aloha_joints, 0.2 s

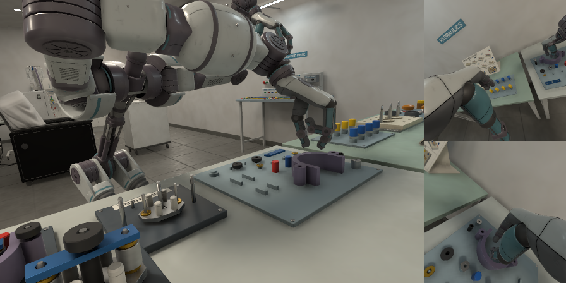R joints 138 32 -104 104 -117 76 -94, 803 -28 80, 0 0 -100, 99 -14 0, 5, tips 21 40 153, 24 77 154, 9 54 93. L joints 124 78 -44 125 90 -102 44, 539 380 347, 0 0 -100, -100 0 0, 119, tips 22 14 152, 30 -130 154, 6 -130 154. Torso joints 331. Camera 940 -677 241, -55 80 -23, 83 55 -7
[2.161, 1.366, -0.761, 2.186, 1.568, -1.786, 0.768, 1.00, 0.022, 0.014, 0.152, 0.030, -0.130, 0.154, 0.006, -0.130, 0.154, 2.411, 0.551, -1.814, 1.816, -2.038, 1.323, -1.645, 0.04, 0.021, 0.040, 0.153, 0.024, 0.077, 0.154, 0.009, 0.054, 0.093, 0.331]

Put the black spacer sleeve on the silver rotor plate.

[2.160, 1.367, -0.761, 2.188, 1.569, -1.783, 0.769, 1.00, 0.022, 0.014, 0.152, 0.030, -0.130, 0.154, 0.006, -0.130, 0.154, 2.380, 0.447, -1.797, 1.691, -2.043, 1.289, -1.684, 0.05, 0.021, 0.040, 0.153, 0.023, 0.076, 0.154, 0.009, 0.054, 0.093, 0.331]
